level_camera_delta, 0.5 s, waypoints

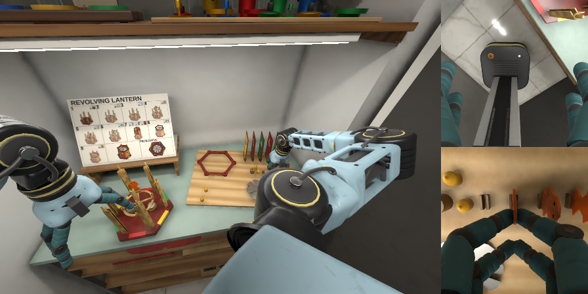R 270 588 547, 1 99 17, 100 0 -4, 0, tips 19 -6 130, 19 7 131, -19 4 130, -19 -5 130. L -266 346 158, 0 100 0, 50 0 86, 112, tips 19 66 131, 19 -66 131, -19 -66 131, -19 66 131. Base. Head -60 39. Camera 1460, 0 63 77, 100 0 0

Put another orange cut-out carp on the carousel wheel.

R422455486500494500500t500525483i500462470m500467473r500533474 L500500500500500500500 E501500
